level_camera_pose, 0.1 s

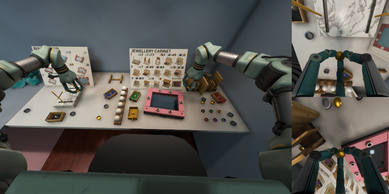R 299 470 487, 0 100 0, -89 0 -45, 19, tips 0 -16 147, 15 9 146, -16 9 147. L -463 474 460, 0 100 0, -56 0 83, 20, tips 0 17 146, 16 -10 146, -15 -9 146. Base. Head 2 50. Camera 1379, 0 77 64, 100 0 0
R575617372500600500411500455019t500500500i500500500m500500500 L384618365500600500444500583020t500500500i500500500m500500500 B500500500 E500500

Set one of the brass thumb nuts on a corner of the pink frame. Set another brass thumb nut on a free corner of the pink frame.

R571614371500600500423500436005t500509496i489494494m512493495 L384618365500600500444500583005t500492497i489507495m509505495
